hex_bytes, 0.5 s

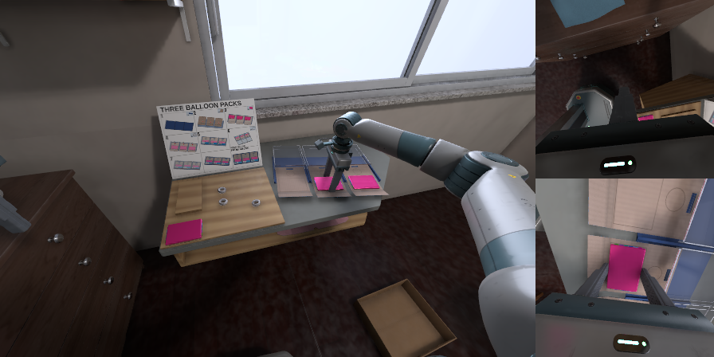R 256 538 606, 0 100 7, -4 -7 100, 75. L -527 346 249, 0 100 0, -16 0 99, 0. Base. Head -9 40. Camera 558, 0 65 76, 100 0 0

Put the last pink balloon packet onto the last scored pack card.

7F98087667FB8057FF4BB800800800800800800FFF800800800800800
